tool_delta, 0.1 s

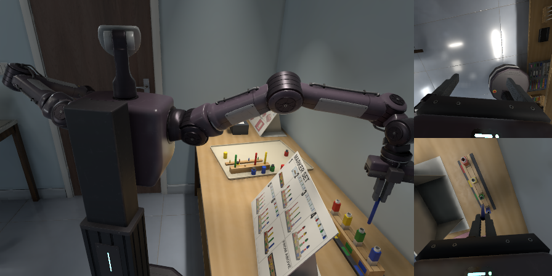R 517 454 612, 0 100 1, 96 1 -28, 9. L -570 612 1213, 0 100 0, 99 0 -17, 110. Base. Camera 706, 1 41 91, 100 -2 0

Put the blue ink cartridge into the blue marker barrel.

R462516501499500516492 L500500500500500500500 B500500500
